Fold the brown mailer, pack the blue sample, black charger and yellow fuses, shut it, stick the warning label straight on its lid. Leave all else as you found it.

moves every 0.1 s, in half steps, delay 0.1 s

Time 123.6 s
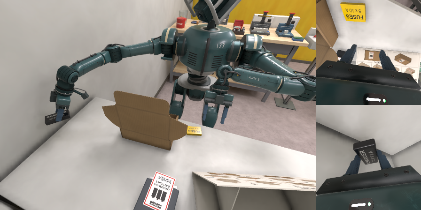C541 R382627372456587476548500412049e436586454 L560627364487587452596500473068e639584369

R585494524500472500500
R603492531500468500500
R604492529501468498500
R602494527501466498500
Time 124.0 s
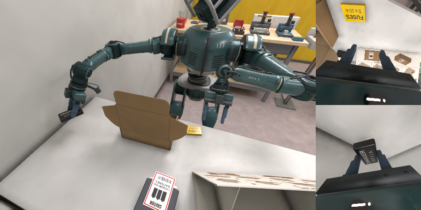C541 R399626378461586468563500422049e433585467 L560627364487587452596500473068e639584369

R602494529500466500500
R604494529500466500500
R604492528501466498500
R604492528501466498500
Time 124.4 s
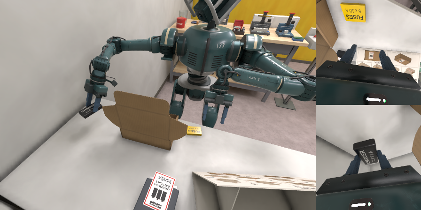C541 R421624384469586460580500440049e433584480 L560627364487587452596500473068e639584369

R602494527500468500500
R603494525500468500500
R605496517501468498500
R604500498501476498500
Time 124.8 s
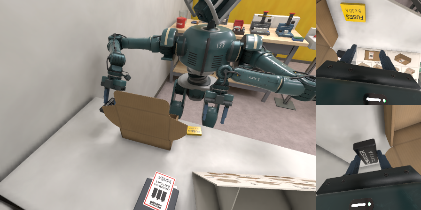C541 R442623389480586454592500461049e434582487 L560627364487587452596500473068e639584369

R601504477500486500500
R596508457500494500500e493516416
R589512445
R585510438500498500500
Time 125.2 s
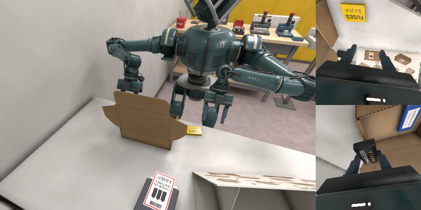C541 R463624384484586452595500469049e433584476 L560627364487587452596500473068e639584369

R579512442
R551508464
hold
hold
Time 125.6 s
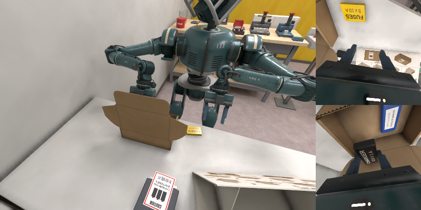C541 R477626374485587452595500470049e436588456 L560627364487587452596500473068e639584369

R499498502
R500506500
R498542499
R498584501
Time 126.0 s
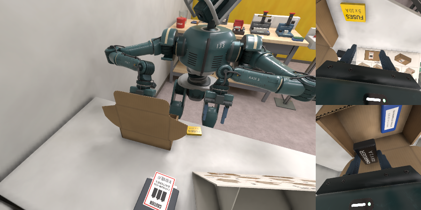C541 R477628374485586452595500470049e436588456 L560627364487587452596500473068e639584369

R498604501
R500600500
R500580500
R499556502e504514499
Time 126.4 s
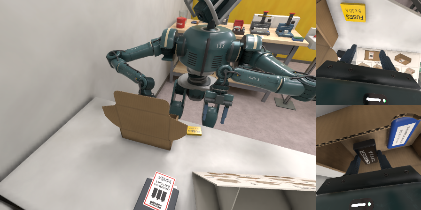C541 R476649374485587452595500470049e436595458 L560627364487587452596500473068e639584369

R499528502
R500508500500500500511
hold
hold
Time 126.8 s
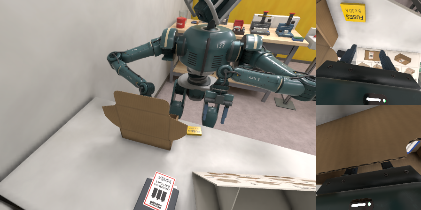C541 R476654374485587452595500470059e437597458 L560627364487587452596500473068e639584369

hold
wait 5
R499500498
hold
hold
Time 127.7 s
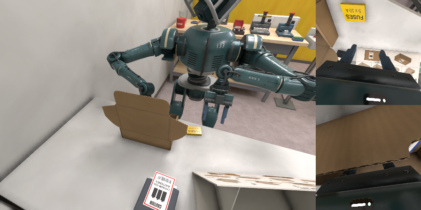C541 R476654374485587452595500470060e437597457 L560627364487587452596500473068e639584369

hold
R502458507 L471510532518488496531
R505418514500500500460 L442522563533476494500
R502402517500500500460 L430524577535474493500e391502490
R496406515500500500460 L436522570528480495500e410490497
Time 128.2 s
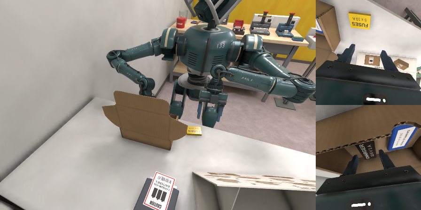C541 R477645375485586452595500470056e436594458 L554629371492592462598501482080e628586368

R478410513498494499460 L462514544517488498500e444490502
R456420511496486501462 L487506517
R433438505494476500500
R417456501489470501500
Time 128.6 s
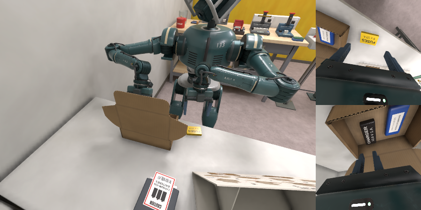C541 R472626378487586450597500475020e434587465 L545632380498597474600500492099e616584368

R409468499487468501500
R409470499487466501500
R410470497487466501500
R408472494489468501500
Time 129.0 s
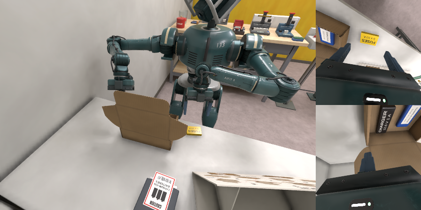C541 R454618378500581442600498498000e433582482 L545632380498597474600500492099e616584368

R412476481491472502500
R424482467491476502500
R457490474495486503500
R486496492
